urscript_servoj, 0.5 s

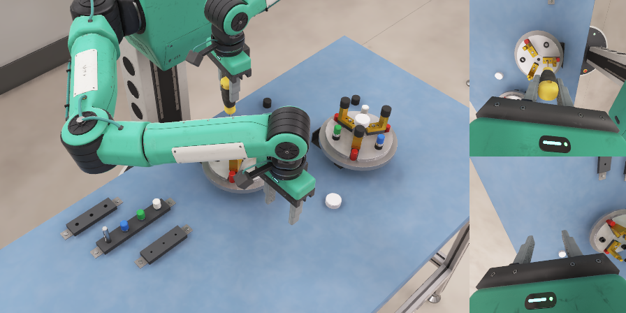R joints 91 35 -77 77 -92 103 -48, 695 -241 223, 0 0 -100, -100 0 0, 56. L joints 123 1 -99 101 -58 77 -6, 405 -127 265, 0 1 -100, -99 17 1, 32. Torso joints 624. Base. Camera 1135 -741 1116, -50 43 -75, 66 75 0
servoj([1.5948, 0.6132, -1.3431, 1.3432, -1.6109, 1.8043, -0.8425]) # right
rq_move(126) # right
servoj([2.1496, 0.0108, -1.7348, 1.7595, -1.0146, 1.3509, -0.1064]) # left
rq_move(182) # left
set_torso([0.624])
set_base([0.000, 0.000, 0.0000])

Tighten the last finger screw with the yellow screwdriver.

servoj([1.5964, 0.6127, -1.3426, 1.3410, -1.6100, 1.8059, -0.8439]) # right
servoj([1.9884, 0.0338, -1.5912, 1.7769, -1.1572, 1.4896, -1.1954]) # left
rq_move(255) # left
set_torso([0.623])
set_base([0.000, 0.000, -0.0004])
